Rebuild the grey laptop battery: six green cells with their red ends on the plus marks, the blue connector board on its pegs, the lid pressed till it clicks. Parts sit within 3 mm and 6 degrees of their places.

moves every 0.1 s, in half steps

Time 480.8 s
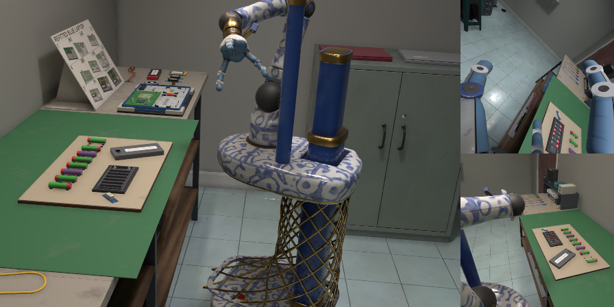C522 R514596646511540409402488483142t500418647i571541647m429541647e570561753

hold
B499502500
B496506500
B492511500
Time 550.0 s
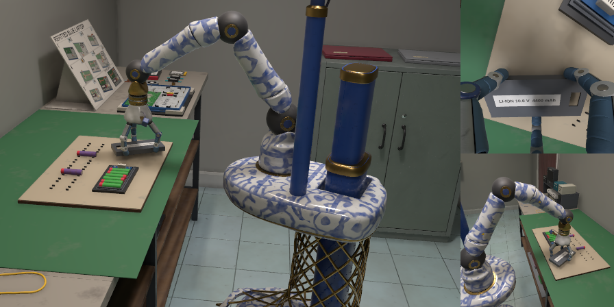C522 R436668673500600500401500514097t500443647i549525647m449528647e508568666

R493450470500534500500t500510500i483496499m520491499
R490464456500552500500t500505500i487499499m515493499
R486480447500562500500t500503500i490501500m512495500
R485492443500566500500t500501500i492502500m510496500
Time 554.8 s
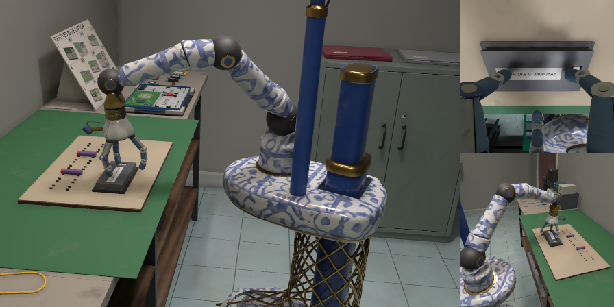C522 R433665624512599499557494582092t500446647i547527647m453527647e503581636

R506518499t500499500i499499500m501500500
R502520499t500505500i496498500m504498500
R501524502t500498500i510506501m491505501
R500528500t500498500i511507501m494503500
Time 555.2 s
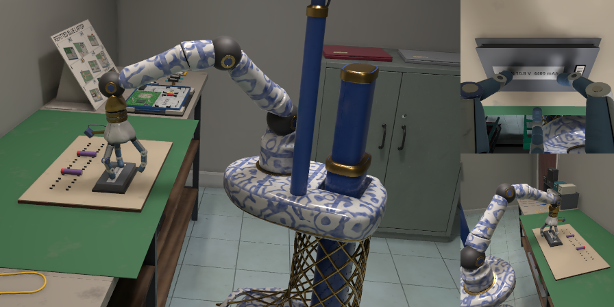C522 R434667623513599498557494582077t500449646i537521645m460523647e502582636

R501528502t500497500i513508501
Ri515508501
Rt500496501i517509502
Rt500495501i519510502
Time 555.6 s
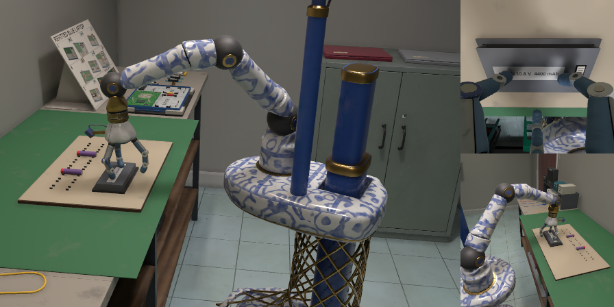C522 R434667623511599498557495582082t500449646i538522645m454526647e503581636

Ri520511502
Ri522512502
Rt500494501i524513501
Ri525514501
Rt500493501i526514500
R498524501i525514500
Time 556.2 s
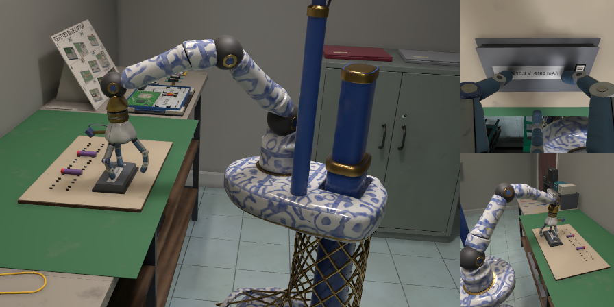C522 R434667623511599499557495582087t500449646i544526646m454526647e503581636

R498516501
R499500503t500493501
R498474505t500494501i514507499
R498444510t500497501i507503499m503498500
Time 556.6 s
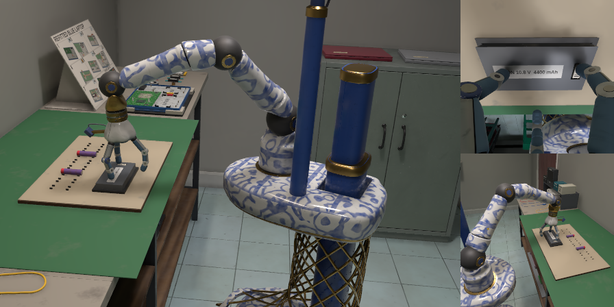C522 R434665624513599499557493582106t500443647i564537646m454526647e503581636

R500426524i496497501m501500500
R502426541t500500499i489494501m497502500
R500430553t500499499i486493501m493504500
R499438554i490495500
